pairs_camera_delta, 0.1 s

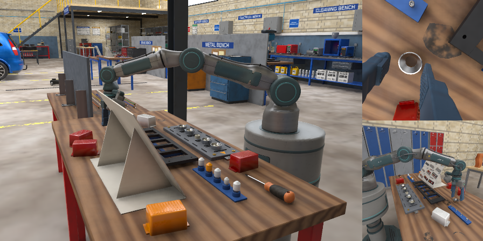R -322 33 1428, -1 97 26, 67 20 -72, 56. Base. Camera 1301, 1 -97 -25

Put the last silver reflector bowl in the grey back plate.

position x=+1 y=+20 z=+7 rotation rx=+0.0 ry=+0.0 rz=+0.2 grip=+4 | base forward=+0 left=+0 turn_left=+0.0
